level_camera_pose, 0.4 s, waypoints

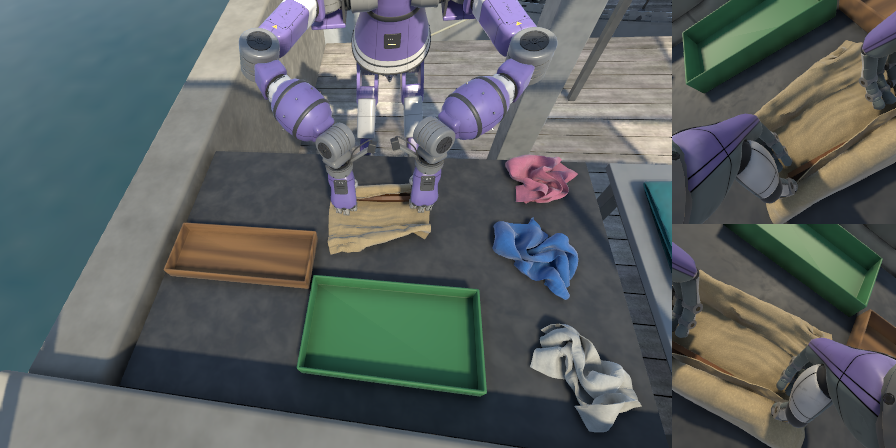R -38 803 581, 10 87 49, -8 50 -86, 18, tips 15 30 124, 21 64 125, 4 64 125, -13 64 122. L 130 800 575, -4 87 50, 2 -50 87, 18, tips 15 -30 124, 21 -63 126, 4 -63 125, -13 -64 122. Base. Camera 1647, -9 85 52, 99 11 0
R491701395510587549492550414018t500500500i500500500m500500500r500500500 L533700394496587550502450587018t500500500i500500500m500500500r500500500 B500500500

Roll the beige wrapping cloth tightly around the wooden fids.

R491701395510587548492549413021t500499500i500501500m500502500r500501500 L533700393497587549502451587022t500501500i500498500m500498500r500498500 B501500500
